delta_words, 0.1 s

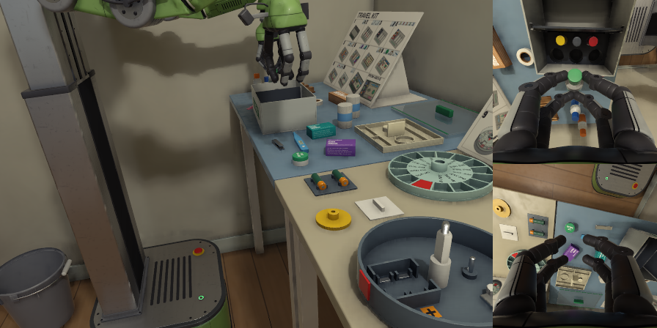R 69 149 752, 0 100 0, -37 0 93, 24, tips 18 -20 147, 18 20 147, -18 20 147, -18 -19 146. L 66 213 1210, 0 100 3, -100 1 -9, 17, tips 19 16 146, 18 -17 146, -18 -6 146, -18 4 146. Base. Camera 1147, -4 41 91, 99 11 0

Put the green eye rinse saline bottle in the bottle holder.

R right 1 near 1 tipaway 0 open 1t500499500i500500500m500500500r500500500 L left 2 down 13 near 9 tipnear 6 close 15t500490496i500515494m500516492r500483492 B500500500
